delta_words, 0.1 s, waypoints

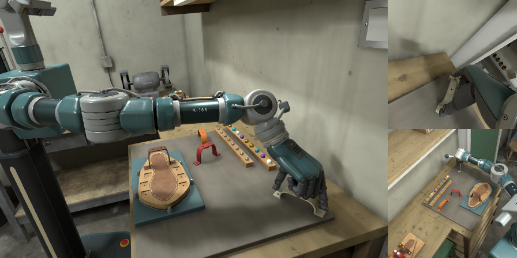R 209 376 422, 1 100 0, 72 -1 -69, 65, tips 15 -8 124, 15 101 125, 6 43 74, -10 41 66, -22 39 60. Base. Camera 415, -3 41 91, 100 8 0

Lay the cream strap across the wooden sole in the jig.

R down 9 tipaway 0 close 1t500500500i500500500m500500500r500500499l500500500 B500499500
